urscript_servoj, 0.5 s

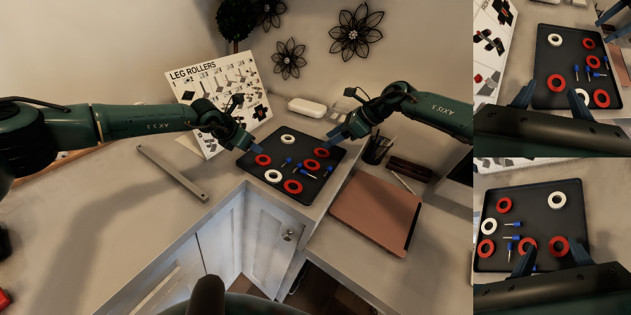R joints 87 59 -92 65 -63 63 -53, 600 -376 77, 35 45 -82, 79 -61 0, 62. L joints 94 10 -105 74 -89 33 9, 589 -111 88, 38 -59 -71, -84 -54 0, 62. Torso joints 419. Base. Head -7 40. Camera 114 -10 442, 76 -9 -64, -12 -99 0
servoj([1.5242, 1.0235, -1.6021, 1.1395, -1.0924, 1.0939, -0.9260]) # right
rq_move(111) # right
servoj([1.6436, 0.1753, -1.8280, 1.2928, -1.5471, 0.5809, 0.1577]) # left
rq_move(111) # left
set_torso([0.419])
set_base([0.000, 0.000, 0.0000])
set_head([-0.1201, 0.6988])

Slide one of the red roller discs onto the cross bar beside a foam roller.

servoj([1.5078, 1.0118, -1.5993, 1.1133, -1.0859, 1.0877, -0.9468]) # right
servoj([1.5757, 0.0206, -1.8121, 1.0925, -1.5323, 0.5765, 0.1020]) # left
set_base([0.000, 0.000, -0.0001])
